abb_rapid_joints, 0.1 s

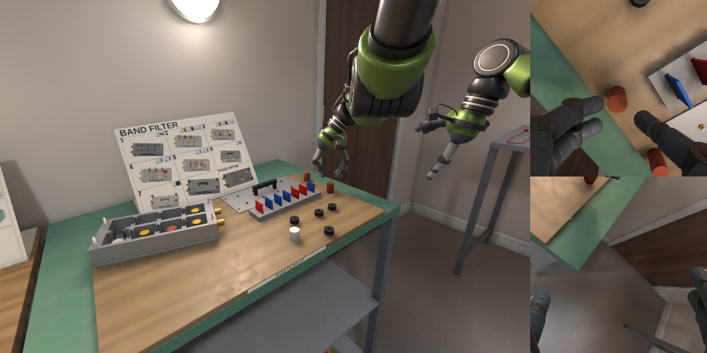R joints 5 -24 139 16 -108 25, 394 -222 185, 67 -7 -74, 62 -48 62, 126, tips 0 -75 146, 12 74 147, -12 74 147. L joints -36 37 49 -39 -93 -81, 597 -66 83, 0 0 -100, 45 89 0, 28, tips 0 23 145, 12 -22 147, -12 -22 146. Torso joints 783. Base. Camera -43 417 404, 86 -34 -38, -39 -92 -6
T_ROB_R: MoveAbsJ [5.2,-24.4,138.6,16.1,-108.1,25.0], vmax, fine, tool0;
T_ROB_R: g_MoveTo 126.1;
T_ROB_R: Set_thumb [0.0,-74.8,145.6];
T_ROB_R: Set_index [11.5,73.7,146.7];
T_ROB_R: Set_middle [-11.5,73.7,146.7];
T_ROB_L: MoveAbsJ [-35.8,37.3,48.6,-39.4,-92.6,-80.6], vmax, fine, tool0;
T_ROB_L: g_MoveTo 28.1;
T_ROB_L: Set_thumb [0.0,23.4,145.4];
T_ROB_L: Set_index [11.5,-21.8,146.8];
T_ROB_L: Set_middle [-11.5,-21.8,146.2];
Set_torso [783.1];
Set_base [0.0,0.0,0.0];

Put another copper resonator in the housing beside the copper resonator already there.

T_ROB_R: Set_index [11.5,73.6,146.8];
T_ROB_R: Set_middle [-11.5,73.6,146.8];
T_ROB_L: MoveAbsJ [-35.7,38.9,41.7,-39.3,-88.4,-77.2], vmax, fine, tool0;
T_ROB_L: g_MoveTo 32.9;
T_ROB_L: Set_thumb [0.0,25.1,145.3];
T_ROB_L: Set_index [11.5,-24.2,146.8];
T_ROB_L: Set_middle [-11.5,-24.7,146.2];
Set_base [0.0,0.2,0.0];
